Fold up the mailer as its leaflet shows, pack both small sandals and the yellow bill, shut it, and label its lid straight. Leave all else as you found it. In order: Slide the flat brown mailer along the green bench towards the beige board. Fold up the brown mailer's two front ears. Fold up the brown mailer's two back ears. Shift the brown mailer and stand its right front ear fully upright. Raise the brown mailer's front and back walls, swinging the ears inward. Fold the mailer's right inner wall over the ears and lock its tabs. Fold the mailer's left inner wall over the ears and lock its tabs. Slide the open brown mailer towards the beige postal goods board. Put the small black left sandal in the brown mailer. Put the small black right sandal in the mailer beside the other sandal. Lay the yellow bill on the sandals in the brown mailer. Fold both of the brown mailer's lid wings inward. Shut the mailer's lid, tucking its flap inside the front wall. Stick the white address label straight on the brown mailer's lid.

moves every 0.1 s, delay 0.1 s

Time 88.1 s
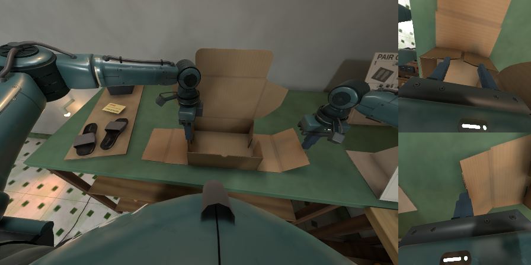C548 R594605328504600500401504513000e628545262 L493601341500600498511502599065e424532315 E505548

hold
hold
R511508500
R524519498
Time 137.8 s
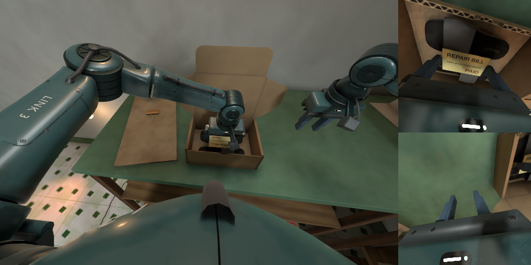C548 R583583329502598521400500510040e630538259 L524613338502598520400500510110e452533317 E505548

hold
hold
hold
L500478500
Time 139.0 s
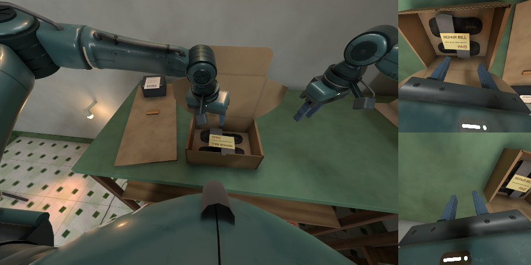C548 R582578338497599514408503460036e625537268 L510584339521595525410508543060e425520313 E505548

R498491518497469498500 L457481503507531490500
R498491518496470498500 L457480505507532491500
R497491518496470497500e482491522 L458480509507532491500
R497490518497470497500e483490520 L462481518507531491500e473514478
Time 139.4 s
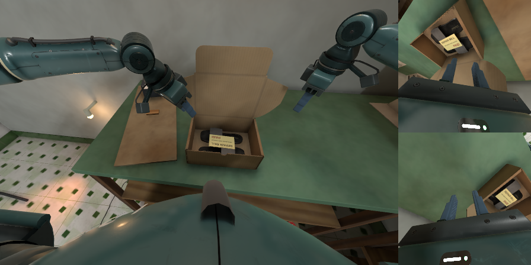C548 R581574345496600507435502424036e619536278 L491575341545587520441513580036e397526300 E505548

R498490518497470497500e481491520 L466481526507531491500
R498491518497470498500 L469480533508531491500
R498493517497472498500 L473483536508530492500
R499495511498482498500 L489490538506524493500
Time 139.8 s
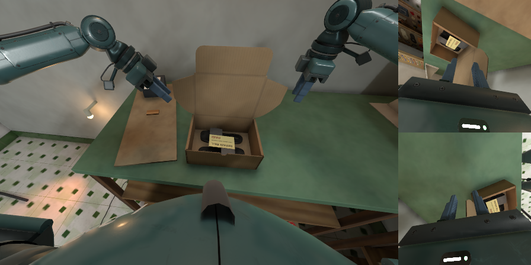C548 R580570353498600500474500403036e611532286 L476566351562578504483508598036e389532295 E505548

L506497537504516495500
L510501524502508498500
hold
hold
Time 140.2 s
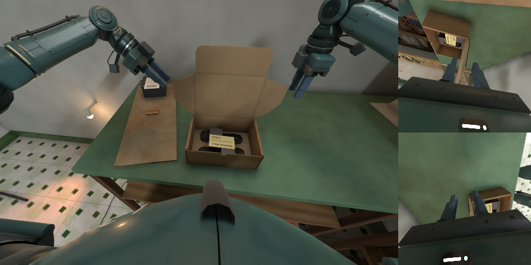C548 R580569356500600498490498401036e607531289 L474564365568573492510503600036e401535304 E505548

L500501500501500501500
hold
hold
hold
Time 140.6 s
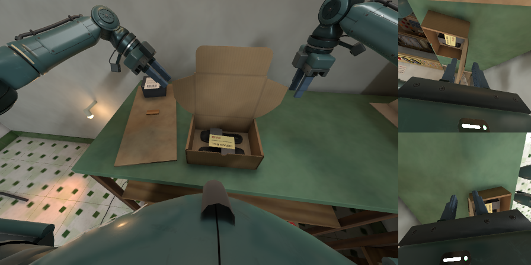C548 R580568356500600498490498401036e608531289 L475564365568573492510502599036e401535304 E505548

hold
R500499499
hold
hold
hold
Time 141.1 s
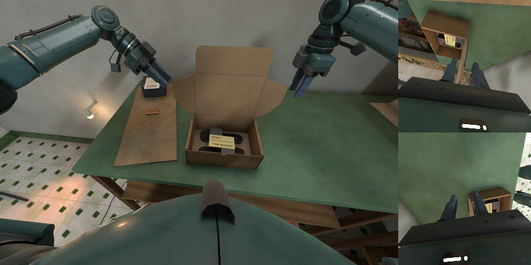C548 R580568356500600498490498401036e608531289 L475564365568573492510502600036e401535304 E505548

R487500502500499500486 L508508499500500500486
R474500503 L516517498
R467501503500499500500 L519521498
R470500503 L518519499e506506504
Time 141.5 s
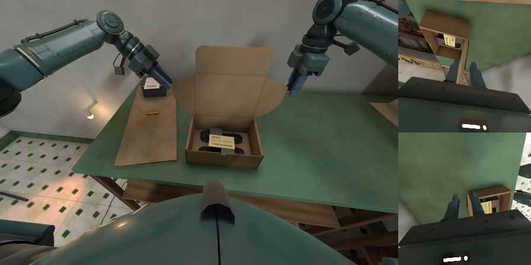C548 R574568356500600498491498400022e605531291 L478568365567573492510502600022e402536305 E505548

R481500502 L511512499e504502503
hold
hold
R500500500500499500478 L500499500500500500478
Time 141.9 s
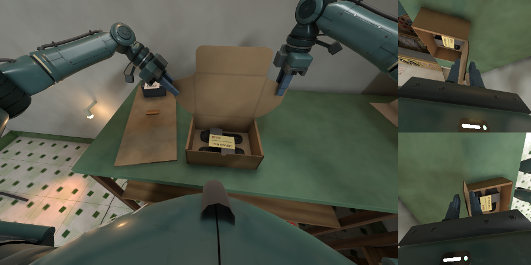C548 R566568357500600498491498400022e601531294 L483573365568573492510502600022e404538306 E505548

R500500500
R500500500500500500500
hold
hold
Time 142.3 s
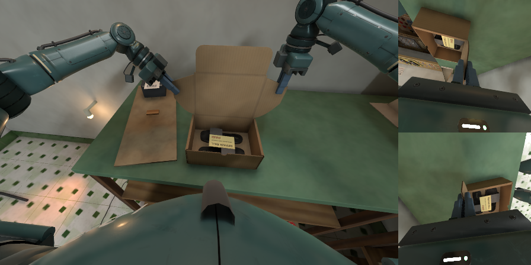C548 R566568357500600498492498400003e601531294 L483573365568573492510502600003e404538306 E505548

hold
hold
hold
R500500496501508500500 L500500495501493499500
R499500491502516500500e510499493 L500500490502484499500
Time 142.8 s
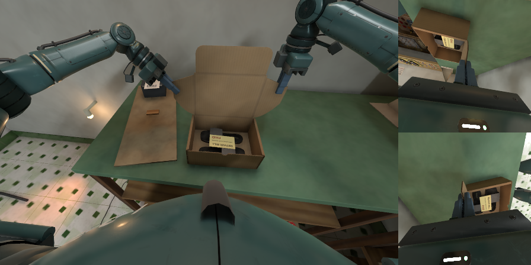C548 R566568357500600498490498400002e601531294 L483573365568573493508502600002e404538306 E505548

R497500487502524500500e511498492 L501500486502476500500
R495500487500528500500 L502500485501472500500
R493499487499530500500 L504501485500471500500
R492499488499531501500 L506500485500471500500e489481488
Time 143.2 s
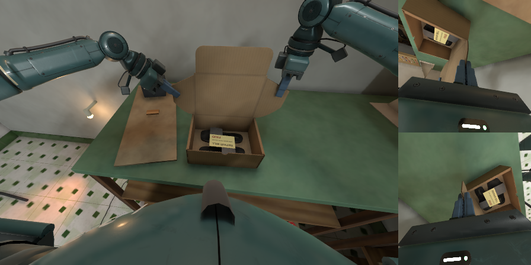C548 R565568352500600501461501408002e606530291 L483572360566573516477499597002e393535298 E505548

R491500489499530501500 L508500486500471500500
R490500490499529500500 L510500487499472500500e502489501
R488499491499530500500 L511500488499471500500e510497509
R486499492499531500500 L512500489500469500500e518497516
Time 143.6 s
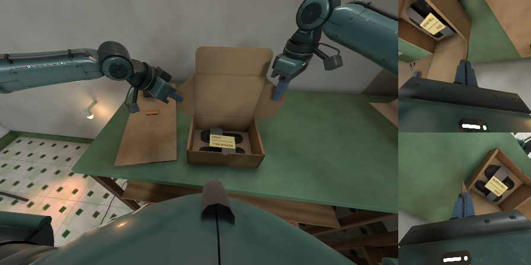C548 R562568347500600500425500433002e607531290 L486573354554573542439500579002e390529294 E505548

R485499493500532500500 L514500491500468500500
R484499495500533500500 L516499493500468500500
R484500496500532501500 L516500494501469500500
R485501497502530501500e496497503 L515501495502471500500
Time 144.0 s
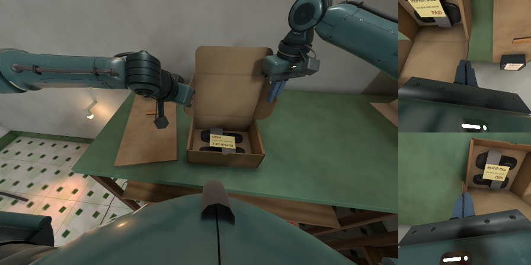C548 R555568344500600501402500481002e606531290 L492573349525573563407500536002e401527303 E505548

R486502495505525500500e501498499 L513503493505475499500
R488504491509519500500e509500493 L510505491510481498500
R492509486514512500500 L506509488515488498500
R495513483519505499500 L502513485519495498500
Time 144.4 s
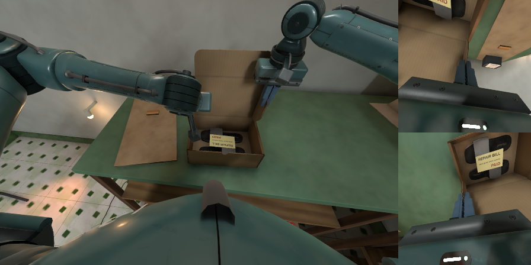C548 R550570341501599511401499515002e607531290 L496575345503565576400501504002e419527312 E505548

R497516481522500498500 L500516484522499498500e517516507
R499518481522498497500 L499517484523501498500e521519506
R499519483522498496500 L499518485522502499500e523521506
R500520485521498496500 L499519487521502499500
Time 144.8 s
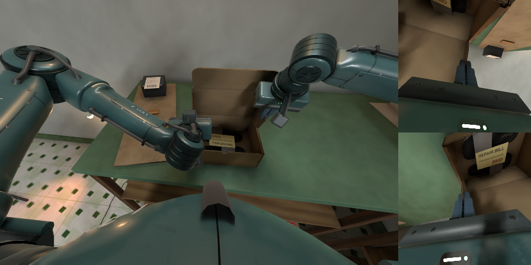C548 R549577333503591542401496516002e616534282 L496581339504537593400503503002e427533315 E505548

R499516489516498497500 L499515490516502499500
L500508495508502500500
R499502500502499499500 L501501499502501500500
R500500501
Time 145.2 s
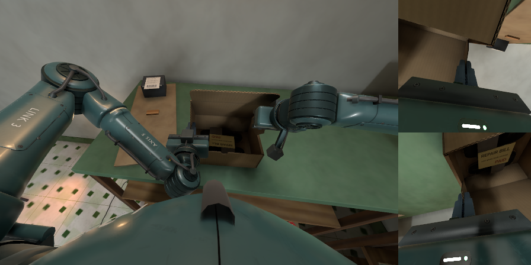C548 R549582329504581558401496513002e619539277 L495586336506520598400503505002e434541316 E505548

hold
R500500501499499499516
R500500498497497498500
R500499493492496497518
R498495480483497499500 L500500500
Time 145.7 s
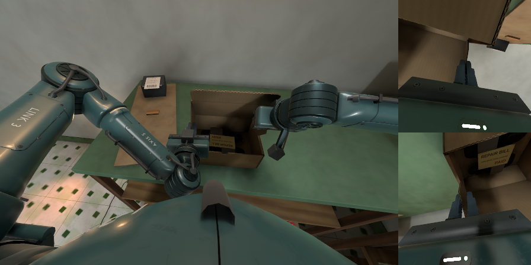C548 R549582329504582557401497511017e620539277 L496586336506520598400503506002e434541316 E505548

R501490472476497501514
R521485481477491501500
R539481496483483500540
R538473508487474499540e513487478
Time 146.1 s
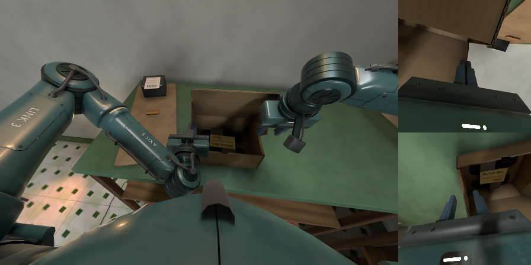C548 R552578320502595532400501503040e621535275 L496586336506520598400503506002e435541316 E505548

R524466515489467497540e500485498
R509461520490463495538
R500460522492462494500
R497459522493461495500
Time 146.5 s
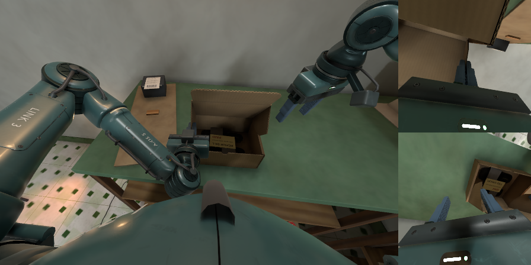C548 R563565326496599514409502459076e622530272 L496586336506520598400502506002e434541317 E505548

R494461522493461495500e473470524
R482468520497463495500e470464521
R468477517502467495500e469465517
R456489513506472495500e469474517
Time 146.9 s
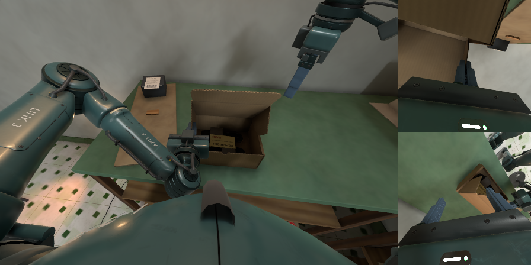C548 R559549335499600503445501416096e611518283 L496586336506520598400502506002e434541316 E505548

R449496511508476496500e469484518
R445500509509478497500e469491518
R450501506508480498500
R469504497504488499500
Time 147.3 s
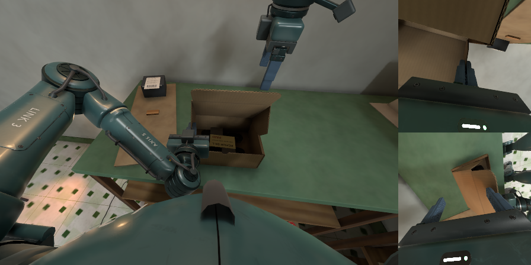C548 R539546339502599513481513403096e597510291 L496586336506520598400502506002e434541316 E505548

R489509488500496500500
R499514483497500501500
R499518483495500501500
R499522485495500501500
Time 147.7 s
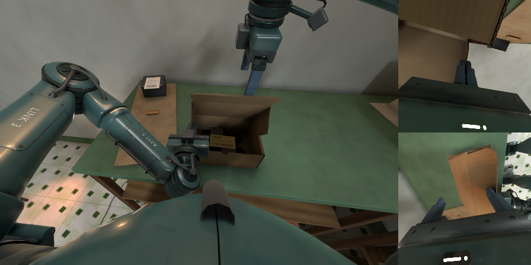C548 R531548337502599516492516402096e595511293 L496586336506519598400502506002e435541316 E505548

R499524487495500501500
R500526490495500500500
R500528493495500500500
R500529497495500500500e501511503
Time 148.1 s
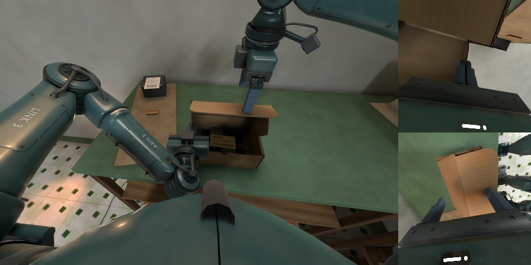C548 R530558331500600508491508401095e596516293 L496586336507518598400503506002e435541317 E505548

R501528501495500500500
R501527505494499500500
R502526507494500500492
R502523508495500500500
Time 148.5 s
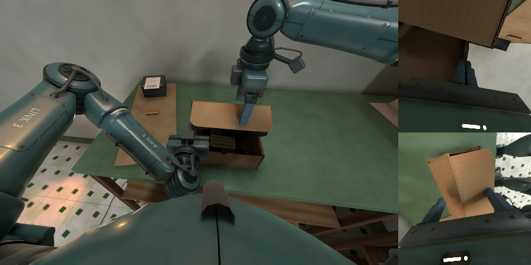C548 R530569331500600500491500400096e596521295 L496586336507518598400503506002e435541317 E505548

R502518507
R501511504
R501505502500500500500
hold
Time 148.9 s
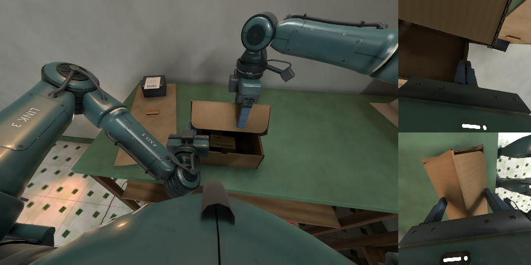C548 R530575333500600495492495400088e595525297 L496586336507520598400503506002e434541316 E505548

hold
hold
hold
L499499498501500500518
L499499496501501501500
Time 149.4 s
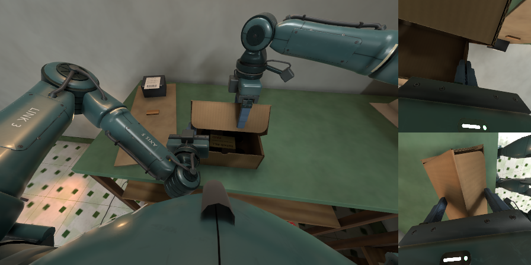C548 R530576333499600494492494401088e595525297 L496586336506520598400503506002e434541316 E505548

L500498496e492513498
Le482528495
Le479535492
Le480537489
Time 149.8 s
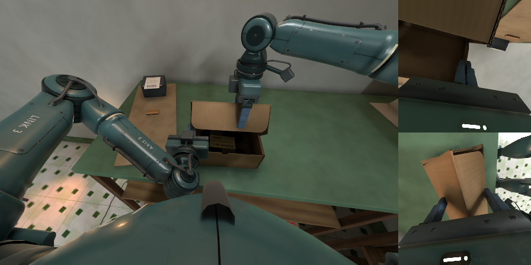C548 R530576333499600494492494401088e595525297 L495586335507520598400502506006e431547315 E505548

Le481537487
L499501500e483536485
Le485535483
Le487535481
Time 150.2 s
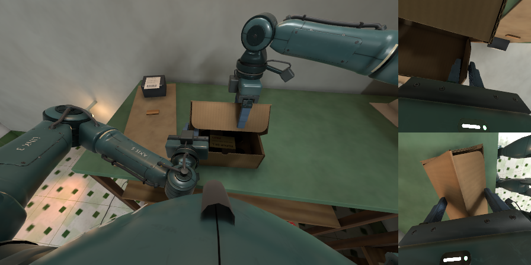C548 R530575333499600494492494401088e595525297 L495586335507519598400502507020e423562310 E505548

Le489534479
Le492534477
Le494534476
L500500500e496533474
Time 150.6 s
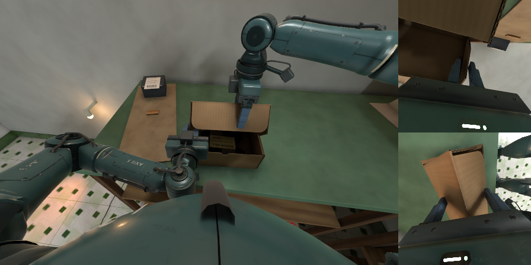C548 R530576333499600494492494401088e595525297 L495586335507520598400502507020e419577301 E505548

Le498532472
Le500531470
Le503530469
Le505529467
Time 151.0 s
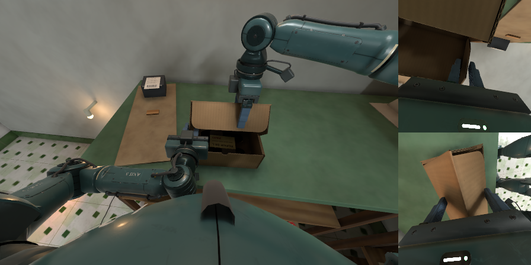C548 R530576333499600494492494401088e595525297 L495586335507520598400502507020e418591289 E505548

L500500500e508528466
Le510526464
Le513524463
L501500500501500500500e516522461
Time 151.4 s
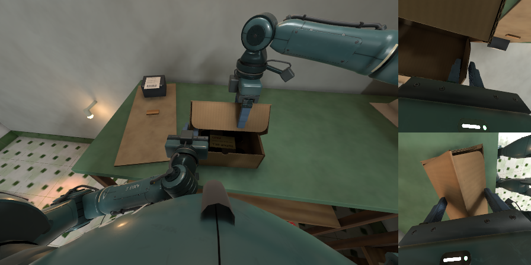C548 R530575333499600494492494401088e595525297 L495586335507520598400502507020e421603275 E505548

L501500499501500500504e518520460
L498497484e513515463
L496492464e504509468
L482493467503496502500e490503477
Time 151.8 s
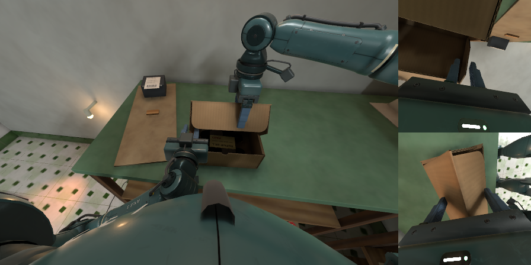C548 R530576333499600494492494401088e595525297 L495585330507519598400502507024e428611258 E505548

R500501500501500500497 L463497488506490505500e477496486
R500505498505500499500 L454500511506489514500e470491500
R499512495512500499495 L455500525503491524506e470487513
R499517492516500498500 L460501532501494529500e470484520
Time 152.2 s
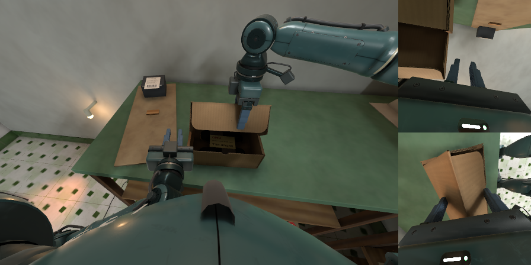C548 R530577333500600499492499400081e595525296 L480584327494512599401487495024e420610252 E505548

R499519491517500498493 L464502536499497530500e469480522
R499518493516500499500 L469503541496501529500
R499518494516500499496 L474504545494505526500
R500517497515500499500 L478505548493508523500
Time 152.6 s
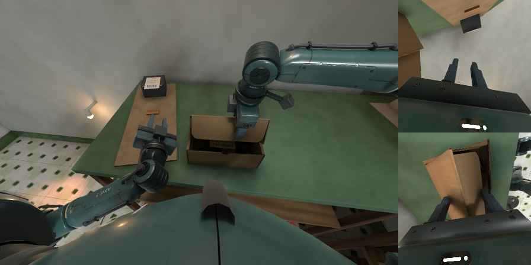C548 R530584330502597524491525403071e600525294 L465585344487511599416446495030e406602261 E505548

R500515498514500498497e500502500 L478506548492509522500
R500513498510500499500 L479506548492509522500
R500513497506500499512 L479506548492509522500e480468522
R500511496 L479505548492509522500e485468522
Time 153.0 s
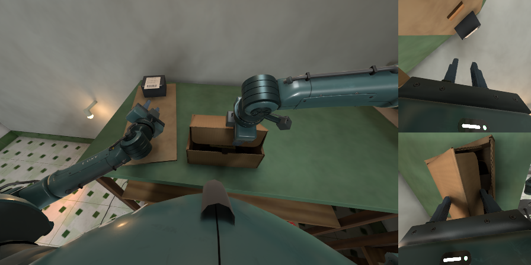C548 R530589328503591542492542410069e601527293 L455587364495518598438422511030e395589271 E505548

R499510495499500500522 L479506548492509522500e490471521
R499509492496500501500 L479506548492509522500
R499510489493500501511 L479507548492509522500
R499511488488500501500 L479507548492509522500
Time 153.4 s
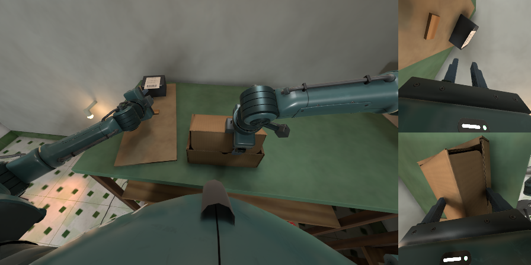C548 R530593325503591540492540409099e601529294 L446589385500528596469409527030e391577280 E505548

R499511489485500501500 L479507547492509522500
R499511492483499502500 L486504533494507515500
R499510494482499502500 L495502514
R500510496485500502500 L501502502499501502500
